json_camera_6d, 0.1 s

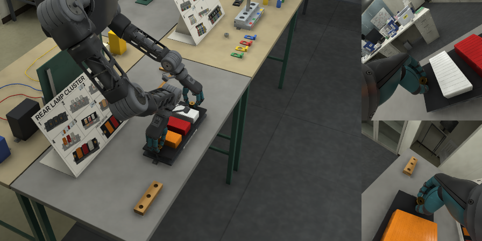R -90 105 1694, -1 74 67, -58 55 -61, 22, tips 15 27 124, 24 64 125, 6 64 125, -10 40 66. L 53 -79 1899, 1 74 67, -93 -24 27, 23, tips 15 -25 125, 24 -63 126, 7 -63 126, -10 -40 66. Base. Camera 1280, 0 -74 -67
{"right": {"position": [-0.090, 0.105, 1.694], "rotation": [0.815, 0.393, -0.425, -0.579, 0.546, -0.606], "gripper": 0.022, "thumb": [0.015, 0.027, 0.124], "index": [0.024, 0.064, 0.125], "middle": [0.006, 0.064, 0.125], "ring": [-0.010, 0.040, 0.066]}, "left": {"position": [0.053, -0.079, 1.899], "rotation": [-0.360, 0.629, -0.689, -0.933, -0.238, 0.269], "gripper": 0.023, "thumb": [0.015, -0.025, 0.125], "index": [0.024, -0.063, 0.126], "middle": [0.007, -0.063, 0.126], "ring": [-0.010, -0.040, 0.066]}, "base": [0.000, 0.000, 0.000]}

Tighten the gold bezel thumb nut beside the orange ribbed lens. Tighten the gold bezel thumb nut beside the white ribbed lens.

{"right": {"position": [-0.090, 0.105, 1.695], "rotation": [0.649, 0.515, -0.559, -0.761, 0.435, -0.482], "gripper": 0.005, "thumb": [0.017, 0.049, 0.118], "index": [0.022, 0.055, 0.122], "middle": [0.005, 0.055, 0.121], "ring": [-0.010, 0.040, 0.063]}, "left": {"position": [0.053, -0.077, 1.900], "rotation": [-0.592, 0.545, -0.594, -0.806, -0.394, 0.442], "gripper": 0.006, "thumb": [0.016, -0.043, 0.120], "index": [0.023, -0.059, 0.124], "middle": [0.006, -0.058, 0.123], "ring": [-0.010, -0.040, 0.063]}, "base": [0.000, 0.000, 0.000]}
